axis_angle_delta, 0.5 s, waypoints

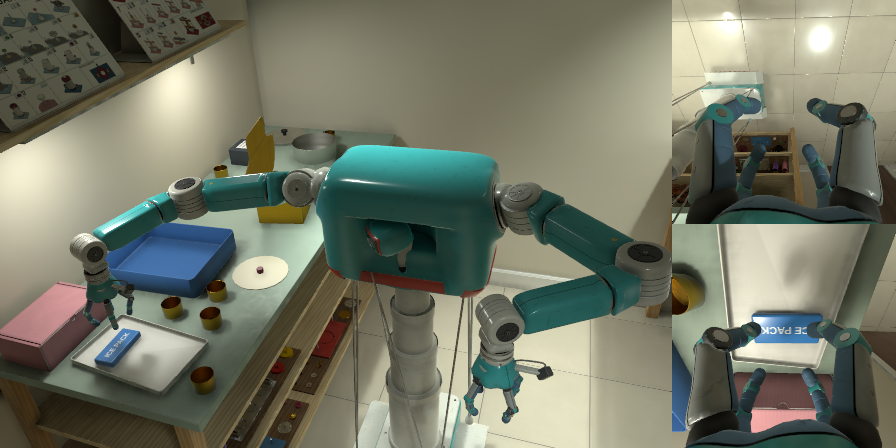R 372 -717 121, 0 1 -100, 73 -68 0, 68, tips 0 -41 123, 41 0 123, 0 40 123, -40 0 123. L 432 268 171, -1 0 -100, 72 69 0, 68, tips 0 41 123, 41 0 123, 0 -40 123, -40 0 123. Base. Camera 1254 320 1084, -79 -33 -52, -34 94 -8

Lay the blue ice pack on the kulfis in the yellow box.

right position: 0.3 -1.0 -0.1; rotation: -0.95 0.30 0.10 0.3; gripper: 6.8; thumb: 0.0 0.0 0.0; index: 0.1 0.0 0.0; middle: 0.0 0.0 0.0; ring: 0.0 0.0 0.0
left position: 0.0 0.0 0.0; gripper: 6.8; thumb: 0.0 0.0 0.0; index: 0.1 0.0 0.0; middle: 0.0 0.0 0.0; ring: 0.0 0.0 0.0
base: 0.0 0.0 0.0
